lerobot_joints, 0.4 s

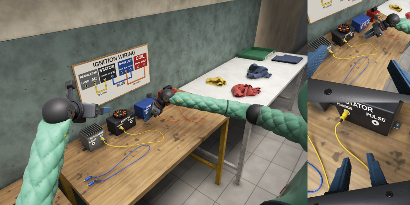R joints 65 34 -62 81 -107 57 -10, 997 -112 111, 44 50 -74, 75 -66 1, 29. L joints 51 51 -19 118 -98 71 -1, 758 268 436, 60 -66 -46, -75 -66 -3, 110. Torso joints 676. Camera 35 482 830, 72 -50 -47, -59 -80 -6
{"right_j1.pos": 64.9, "right_j2.pos": 33.5, "right_j3.pos": -61.9, "right_j4.pos": 81.2, "right_j5.pos": -106.8, "right_j6.pos": 57.5, "right_j7.pos": -9.9, "right_grip.pos": 26, "left_j1.pos": 50.7, "left_j2.pos": 51.0, "left_j3.pos": -18.8, "left_j4.pos": 118.1, "left_j5.pos": -97.8, "left_j6.pos": 71.0, "left_j7.pos": -1.5, "left_grip.pos": 100, "t1.pos": 675.9}

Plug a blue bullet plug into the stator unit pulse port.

{"right_j1.pos": 65.1, "right_j2.pos": 28.0, "right_j3.pos": -63.5, "right_j4.pos": 82.2, "right_j5.pos": -104.8, "right_j6.pos": 58.7, "right_j7.pos": -14.1, "right_grip.pos": 26, "left_j1.pos": 50.6, "left_j2.pos": 51.0, "left_j3.pos": -18.8, "left_j4.pos": 118.1, "left_j5.pos": -97.8, "left_j6.pos": 71.0, "left_j7.pos": -1.5, "left_grip.pos": 100, "t1.pos": 675.9}
